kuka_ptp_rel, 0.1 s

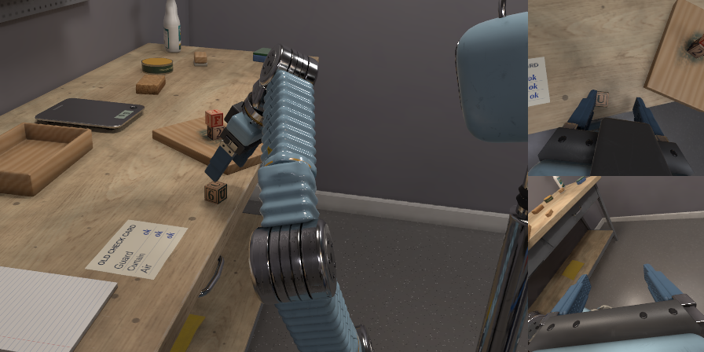R joints 39 -35 10 107 43 77 119, 341 -263 961, 68 50 -54, 49 -85 -16, 94. L joints 10 -34 8 96 -44 96 51, 209 448 960, 19 50 -85, 94 -35 1, 67. Torso joints 245. Camera -676 207 1366, 89 17 -42, 21 -98 4

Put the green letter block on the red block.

L: PTP_REL {A1 -0.32, A2 -0.97, A3 -0.04, A4 0.58, A5 -0.04, A6 0.81, A7 0.24}
